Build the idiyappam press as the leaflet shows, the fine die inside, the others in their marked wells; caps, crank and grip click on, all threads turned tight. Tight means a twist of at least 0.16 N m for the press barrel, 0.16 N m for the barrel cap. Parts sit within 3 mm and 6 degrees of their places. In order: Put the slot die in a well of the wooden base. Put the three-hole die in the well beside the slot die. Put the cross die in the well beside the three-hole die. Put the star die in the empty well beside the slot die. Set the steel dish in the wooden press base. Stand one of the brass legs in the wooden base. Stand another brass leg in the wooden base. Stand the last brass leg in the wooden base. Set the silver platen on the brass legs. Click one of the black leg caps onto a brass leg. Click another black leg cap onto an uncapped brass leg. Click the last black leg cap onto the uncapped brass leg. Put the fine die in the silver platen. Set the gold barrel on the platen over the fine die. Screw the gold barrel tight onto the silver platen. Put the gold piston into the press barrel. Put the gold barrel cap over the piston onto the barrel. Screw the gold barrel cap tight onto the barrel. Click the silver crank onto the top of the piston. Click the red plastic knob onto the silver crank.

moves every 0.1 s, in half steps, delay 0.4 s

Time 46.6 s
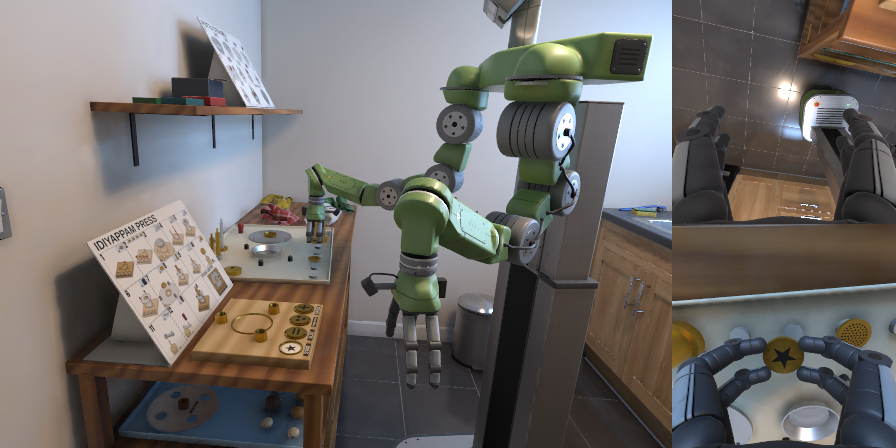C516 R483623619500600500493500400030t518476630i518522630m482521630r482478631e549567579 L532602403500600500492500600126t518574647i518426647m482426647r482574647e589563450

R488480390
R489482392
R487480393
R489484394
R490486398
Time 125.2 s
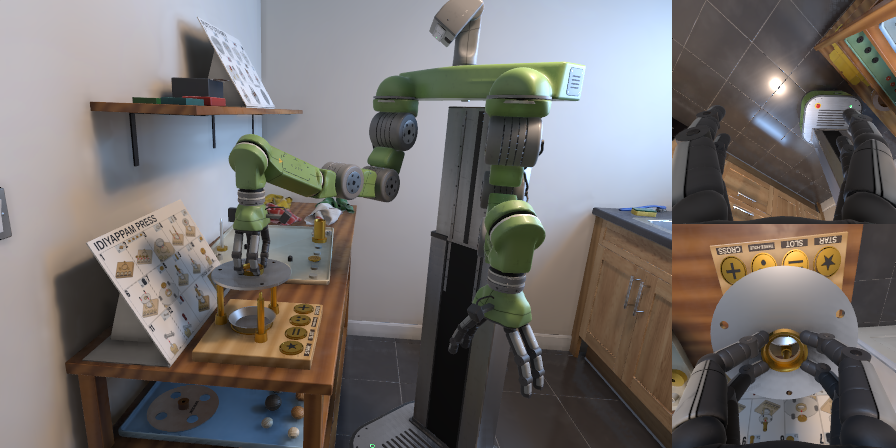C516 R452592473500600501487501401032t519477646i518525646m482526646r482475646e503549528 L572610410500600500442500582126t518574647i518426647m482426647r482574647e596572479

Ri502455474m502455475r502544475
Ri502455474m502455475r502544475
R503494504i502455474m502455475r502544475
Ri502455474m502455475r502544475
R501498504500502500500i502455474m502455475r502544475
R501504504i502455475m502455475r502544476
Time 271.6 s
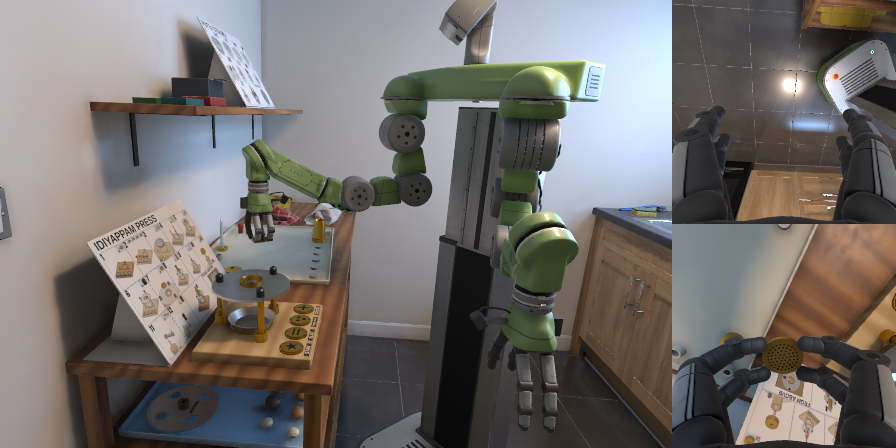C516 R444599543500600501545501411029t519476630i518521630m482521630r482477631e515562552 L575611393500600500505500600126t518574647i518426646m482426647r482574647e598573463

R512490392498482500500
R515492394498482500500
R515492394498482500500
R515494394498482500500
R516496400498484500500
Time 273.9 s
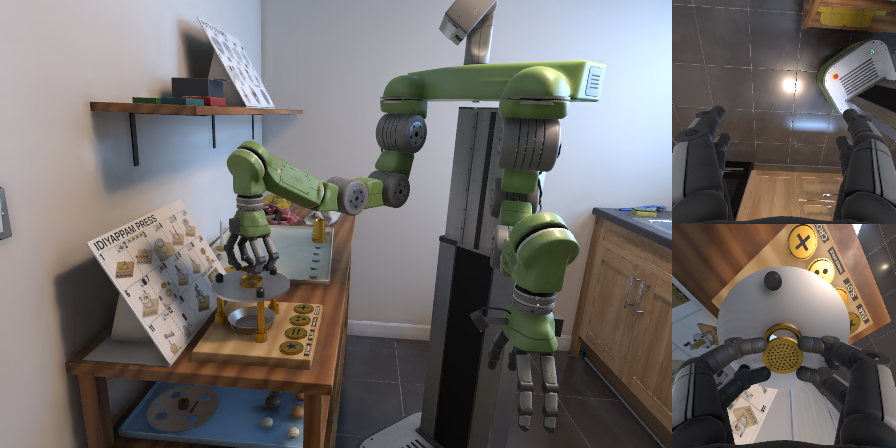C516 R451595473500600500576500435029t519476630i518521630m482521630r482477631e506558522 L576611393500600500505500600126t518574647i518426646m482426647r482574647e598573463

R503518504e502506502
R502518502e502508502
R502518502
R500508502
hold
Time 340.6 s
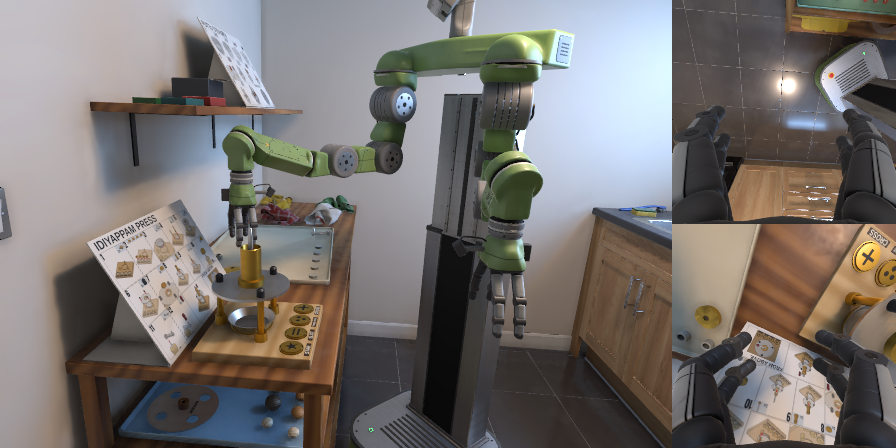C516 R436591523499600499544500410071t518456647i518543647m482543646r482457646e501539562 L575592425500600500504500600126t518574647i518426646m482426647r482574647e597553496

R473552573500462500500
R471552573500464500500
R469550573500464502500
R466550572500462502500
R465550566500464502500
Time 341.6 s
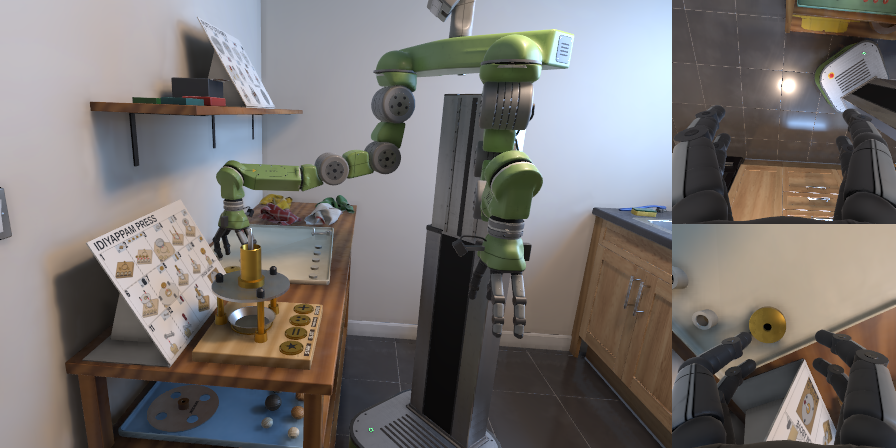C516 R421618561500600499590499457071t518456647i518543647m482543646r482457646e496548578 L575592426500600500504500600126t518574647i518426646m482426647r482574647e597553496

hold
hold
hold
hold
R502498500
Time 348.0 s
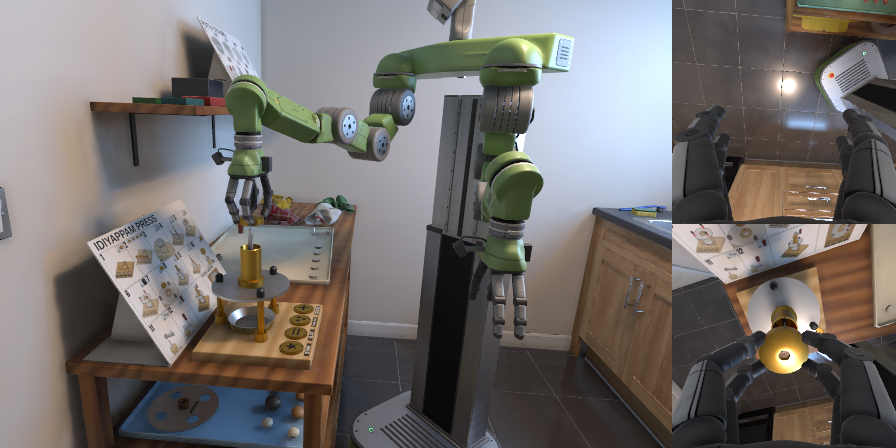C516 R452562473501600501533499594037t519473646i518527646m482528646r482472646e499513532 L575592425500600500504500600126t518574647i518426646m482426647r482574647e597554496

Ri502469488m502469488r502532487
Ri502469488m502469488r502532487
Ri502469488m502469488r502532487
R501496506i502469488m502469488r502532487
R501496508i502469488m502469488r502532487
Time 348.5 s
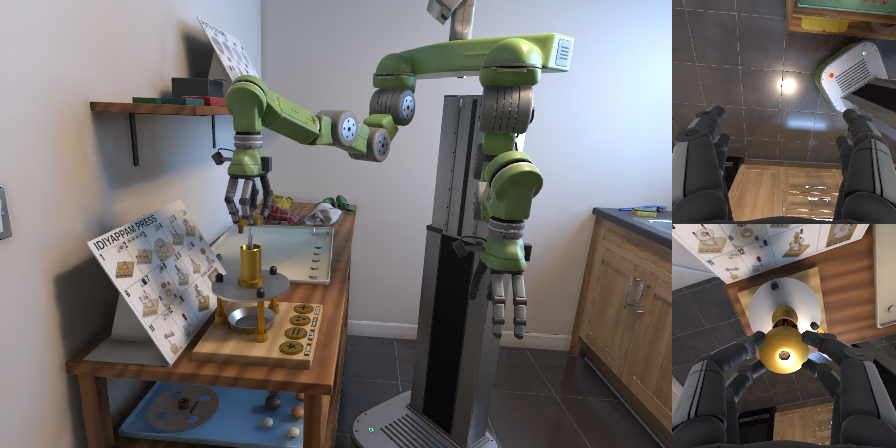C516 R451562473500600500533500594037t519473646i518527646m482528646r482472646e498514533 L575592425500600500504500600126t518574647i518426646m482426647r482574647e597554496

Ri502469488m502469488r502532487
Ri502469488m502469488r502532487
Ri502469488m502469488r502532487
Ri502469488m502469488r502532487
Ri502469488m502469488r502532487
Ri502469488m502469488r502532487
Ri502469488m502469488r502532487
Ri502469488m502469488r502532487
Ri502469488m502469488r502532487
R501498504i502469488m502469488r502532487
R501500506504500499500i502469488m502469488r502532487
R501502506i502469488m502469488r502532487
R501502504i502469488m502469488r502532487
R501506504i502469488m502469488r502532487
R501512504i502469488m502469488r502532487
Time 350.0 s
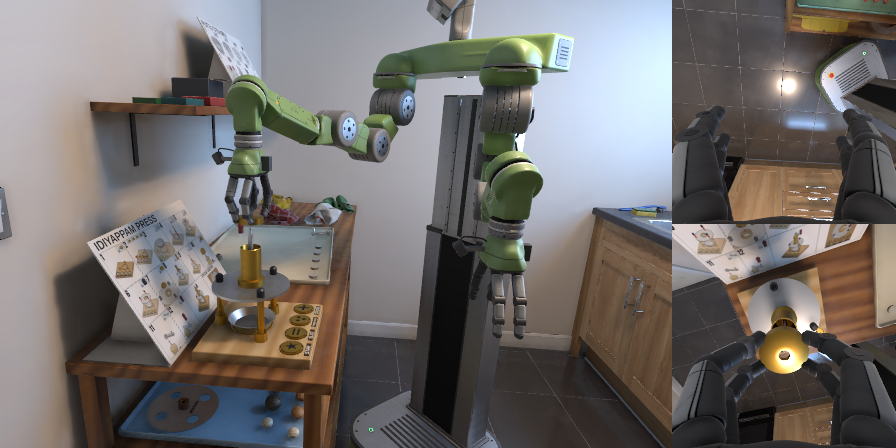C516 R451562473500600500533500594037t519473646i518527646m482528646r482472646e498515533 L575592425500600500504500600126t518574647i518426646m482426647r482574647e597554496

R501522504i502469488m502469488r502532487
R501530504i502469488m502469488r502532487
R503538504i502469488m502469488r502532487
R503544504i502469488m502469488r502532487
R503546504i502469488m502469488r502532487
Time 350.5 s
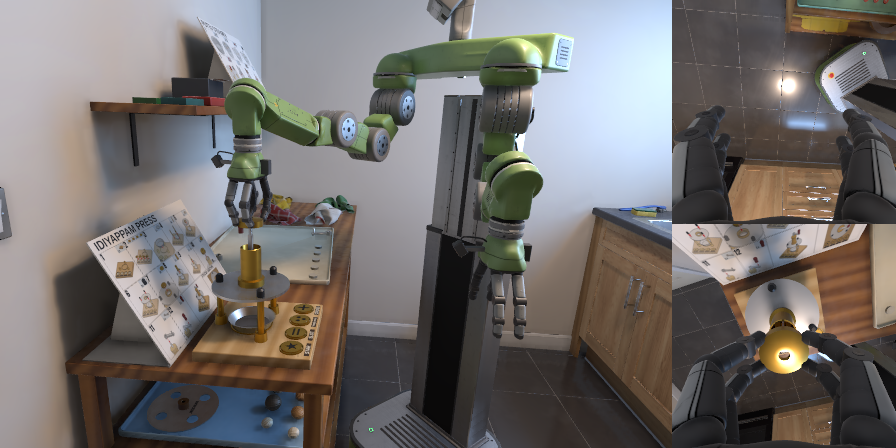C516 R451564474501600502533498594037t519473646i518527646m482528646r482472646e498515532 L575592425500600500504500600126t518574647i518426646m482426647r482574647e597554496

R501538504i502469488m502469488r502532487
R501522504i502469488m502469488r502532487
Ri502469488m502469488r502532487
R501504506i503469488m503469488r502532487
R501504504i503469488m503469488r503532487
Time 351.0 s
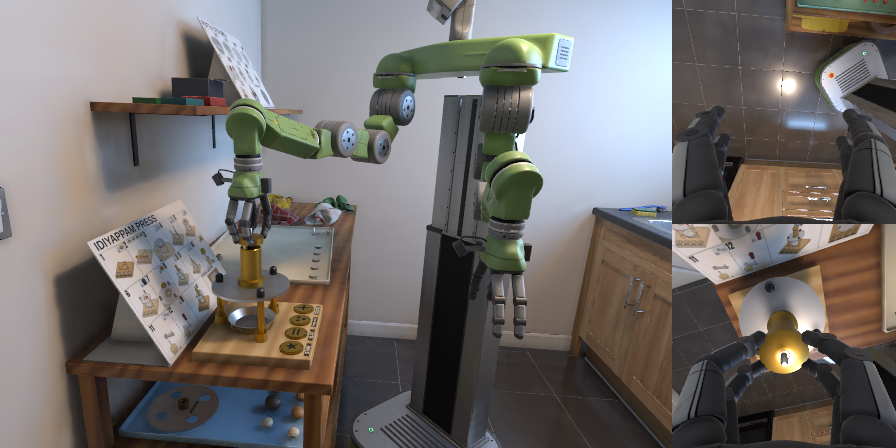C516 R451575474501600502533498594037t519473646i518527646m482528646r482472646e499522533 L575592425500600500504500600126t518574647i518426646m482426647r482574647e597554496

R501504504500500500500i503469488m503469488r503532487
Ri503469488m503469488r503532487
Ri503469488m503469488r503532487
R501498504i503469488m503469488r503532487
Ri503470488m503469488r503532487
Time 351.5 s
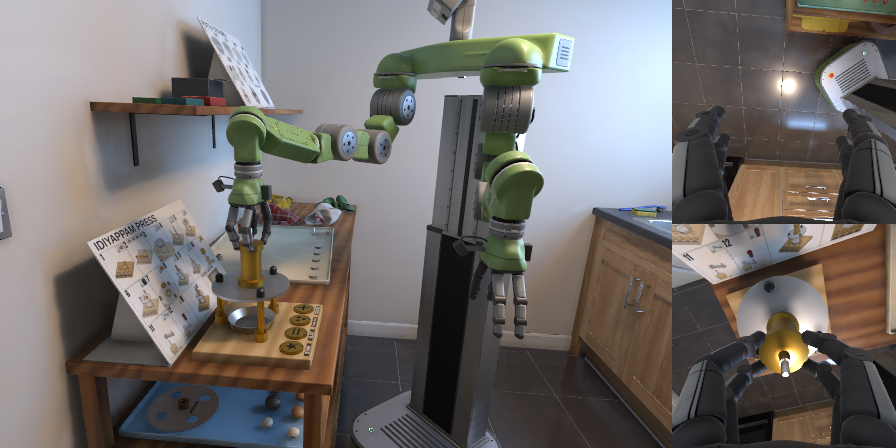C516 R451577474501600502533498594037t519473646i518527646m482528646r482472646e498524533 L575592425500600500504500600126t518574647i518426646m482426647r482574647e597554496

Ri503470488m503469488r503532487
Ri503469488m503469488r503532487
Ri503469488m503469488r503532487
R501498504i503470488m503469488r503532487
Ri503470488m503469488r503532487
R501498504500500500500i503470488m503469488r503532487
Ri503470489m503469488r503532487
Ri503470489m503469488r503532487
Ri503470489m503469488r503532487
Ri503470489m503469488r503532487
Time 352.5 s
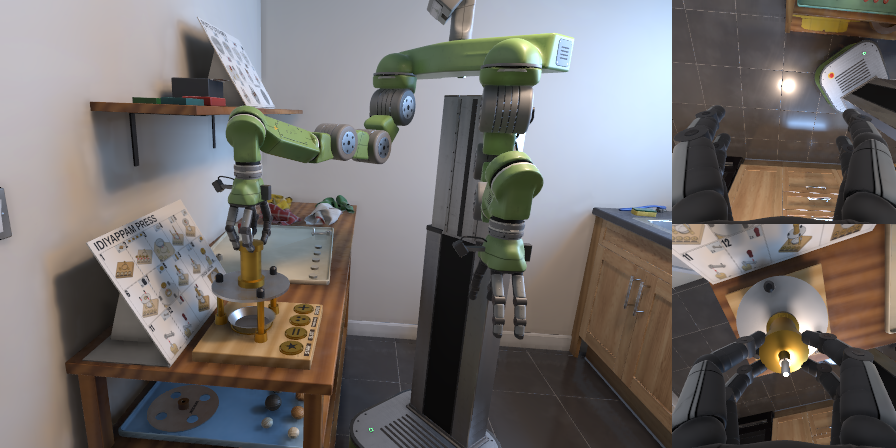C516 R451577474501600502533497594037t519473646i518527646m482528646r482472646e498523533 L575592425500600500504500600126t518574647i518426646m482426647r482574647e597554496

R501498504498502500500t498520493i503471489m503471489r503530488
R501500504498538502500t498515495i503478493m503477492r503524491
R501504506501582504500t499512497i503483496m503482495r503519494
R501504506501606504500t499510497i503486496m503485496r503516495
R501504504500612502500t499509498i504489497m503488497r503514496
R499504504500614502500t499508498i504490498m504490498r503513497
R499504504501614504500t499507498i503491498m503490498r503511497
R501504504501614504500t499506498i503492498m503491498r503510497
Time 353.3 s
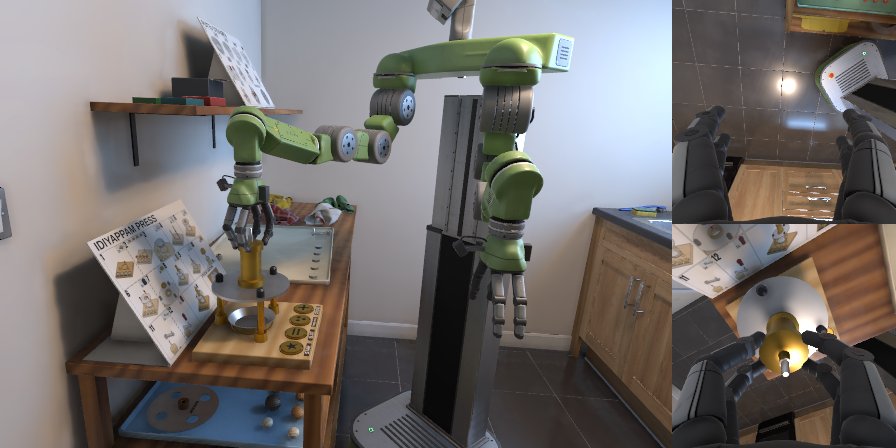C516 R451577474501600503558498582038t518473646i518527646m482528646r482472646e498525532 L575592425500600500504500600126t518574647i518426646m482426647r482574647e597554496

R501504504501614504500i503492499m503491499r503510498
R499502506501614504500i503493499m503492499r503509498
R501502504501614504500t500506499i503493499m503492499r503509498
R501504504501614504500i503493499m503492499r502509498
R501504504502614502500t500505499i503493499m503492499r502508498
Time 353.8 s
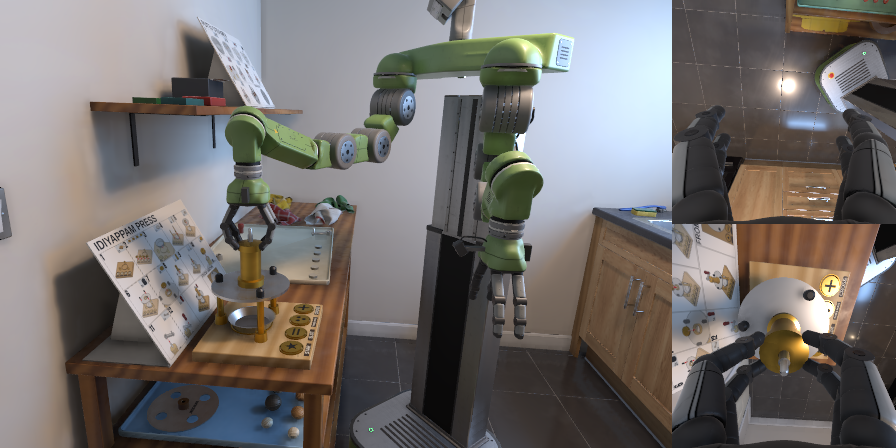C516 R451577474501600502600499494040t518472646i518528646m482529646r482471646e498530532 L575592425500600500504500600126t518574647i518426646m482426647r482574647e597554496

R499504506502616502500i503493499m503492499r502508498
R499504504503614504500i503493499m503492499r502508498
R499504504503614504500i503493499m503492499r502508498
R501504506502614502500i503493499m503493499r502508498
R501504506502614502500i503493499m503493499r502508498
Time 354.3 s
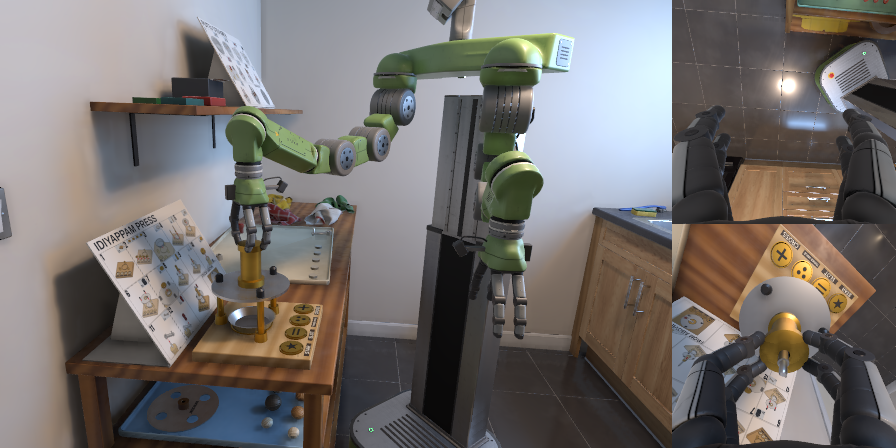C516 R451577474501600501555501417040t519472647i518528646m482529646r482471646e497534531 L575592425500600500504500600126t518574647i518426646m482426647r482574647e597554496

R499504506502614502500i503493499m503493499r502508498
R499504506502614502500i503493499m503493499r502508498
R499502506502612502500i503494499m503493499r502508498
R501502506502578502500i503494499m503493499r502508498
R501504506500534500500i503494499m503493499r502508498
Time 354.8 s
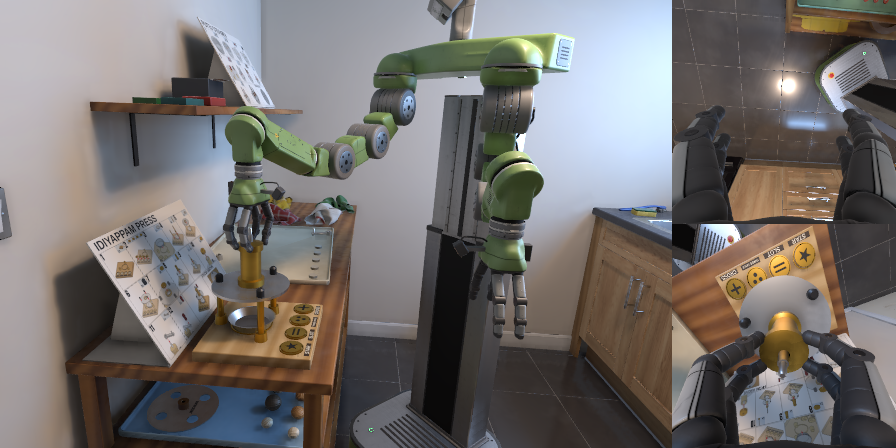C516 R451577474501600502448502415040t519472647i518528646m482529646r482471646e497536531 L575592425500600500504500600126t518574647i518426646m482426647r482574647e597554496

Ri503494499m503493499r502508498
Ri503494499m503493499r502508498
Rt499505499i502495499m503494499r502507498
Rt500502500i501498500m501498500r501503500
R501502506502496500500t500499500i500501500m500501500r500499500
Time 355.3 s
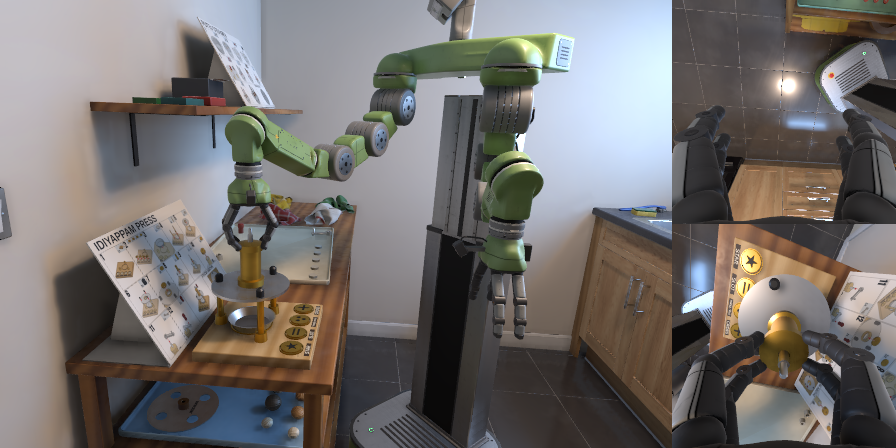C516 R451578473500600502403501474040t519472647i518528646m482529646r482471646e497537531 L575592425500600500504500600126t518574647i518426646m482426647r482574647e597554496

R501502506502462498500t500499500r500499500
R501502506502418498500t500498500i500502500m500502500r500498500
R501500506500392498500t500498500i500502500m500503500r500498500
R501500504500386498500t500495500i500504500m500505500r500496500
R501498504499386496500t500493499i500507500m500507500r500494500
R503498504499386496500i500508500
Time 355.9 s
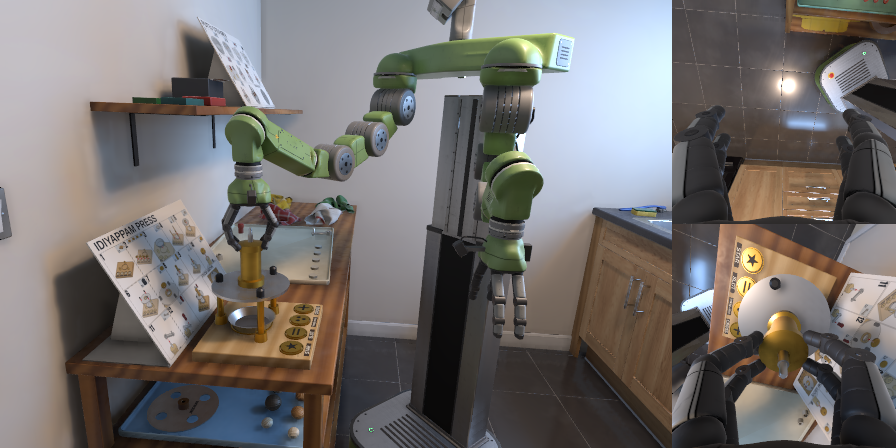C516 R451577474500600502404501472043t519470647i518529646m482529646r482470646e497537531 L575592425500600500504500600126t518574647i518426646m482426647r482574647e597554496

R503496504497388496500i500504500
R503498504498388498500t500500501
R501498504500386498500
R501498504500386498500t500501500
R501498504500386498500m500500501
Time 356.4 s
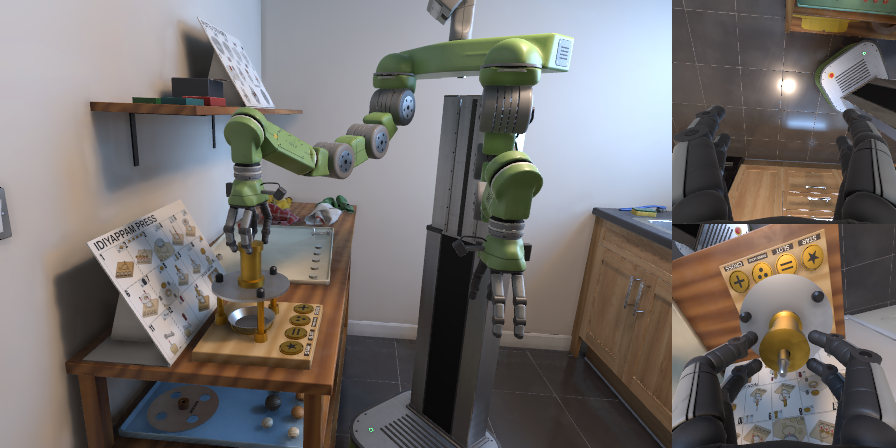C516 R451578474501600502478503402058t519463646i518536646m482536646r482464646e497535531 L575592425500600500504500600126t518574647i518426646m482426647r482574647e597554496

R503498504500388498500
R503498504500388498500
R501500504500388498500
R501498504497386496500
R501498504497386496500
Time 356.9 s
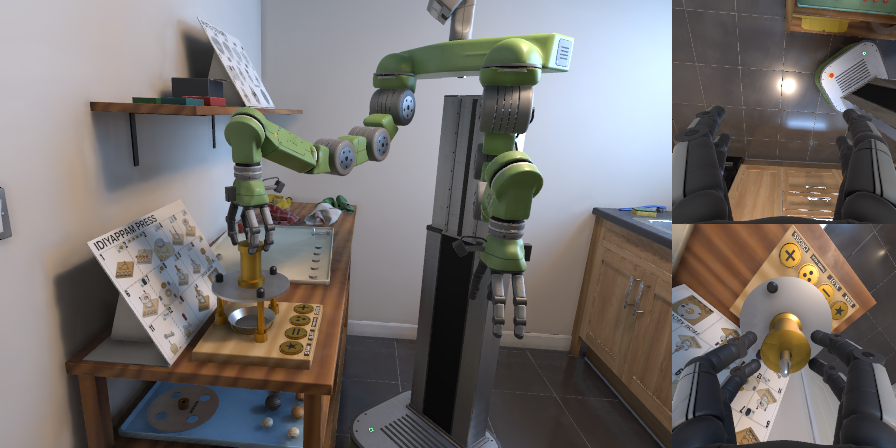C516 R451578474501600502572501431059t519463646i518538646m482538646r482463646e497533532 L575592425500600500504500600126t518574647i518426646m482426647r482574647e597554496

R503498504500388498500
R503498504500388498500
R501498504500388498500
R501498504498386498500
R501498504498386498500
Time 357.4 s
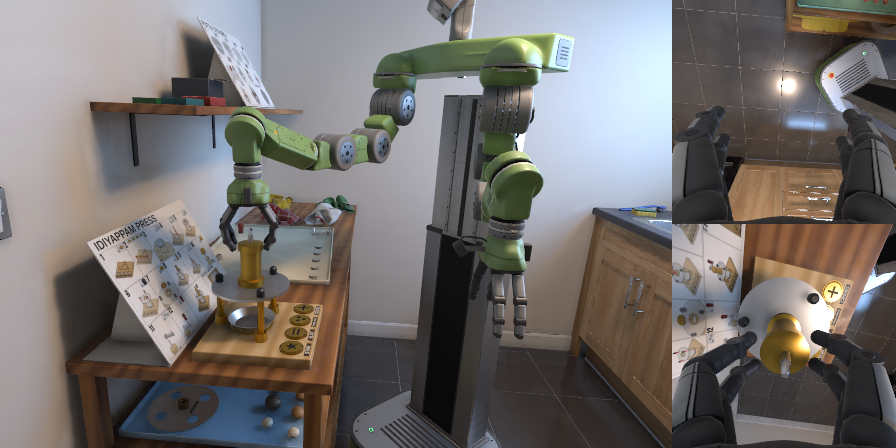C516 R451578474501600502597498526059t519463646i518538646m482538647r482463646e498530532 L575592425500600500504500600126t518574647i518426646m482426647r482574647e597554496

R501498504500388498500
R503498504500388498500
R503498504499388496500
R501500504499388496500e498492500
R499498504498386498500e498504498
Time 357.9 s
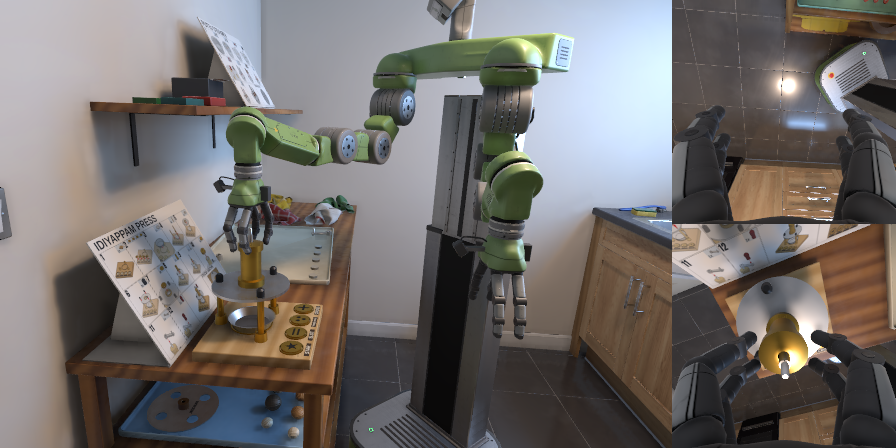C516 R451578474500600502528498596059t519463646i518538646m482538647r482463646e499525533 L575592425500600500504500600126t518574647i518426646m482426647r482574647e597554496

R501498504498386498500
R501498504500390498500e498492498
R503498504500424498500
R503498504500468498500
hold
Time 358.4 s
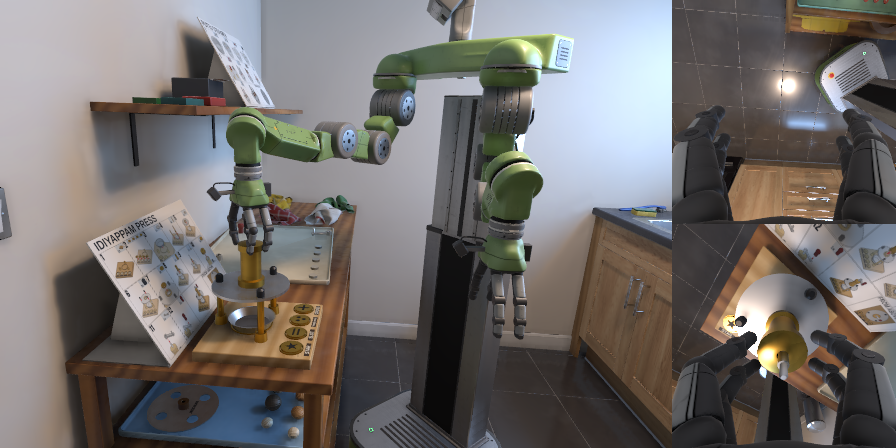C516 R451578474501600502433499574059t519463646i518538646m482538647r482463646e499522533 L575592425500600500504500600126t518574647i518426646m482426647r482574647e597554496

hold
hold
hold
R502498502
hold
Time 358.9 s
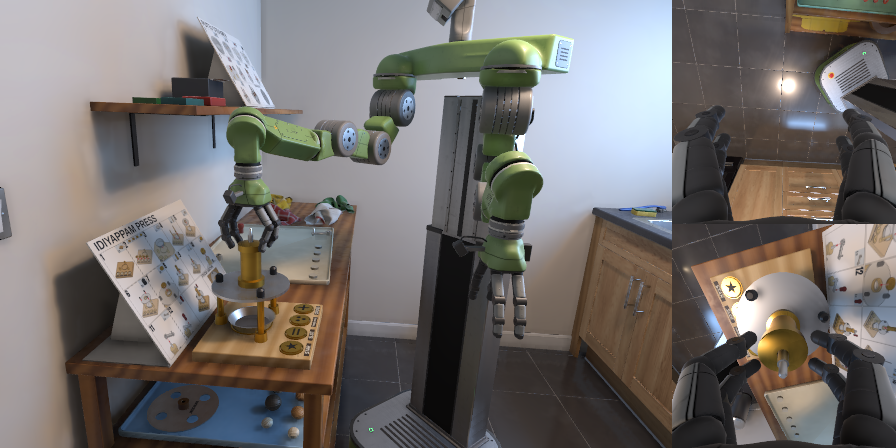C516 R451578474501600503404500529059t519463646i518538646m482538647r482463646e499521533 L575592425500600500504500600126t518574647i518426646m482426647r482574647e597554496

hold
R500498502
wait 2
Rt500504500i500496500m500495499r500504500
Rt500510500i500490500m500490499r500510500
Rt500512500i500488500m500488500r500512500
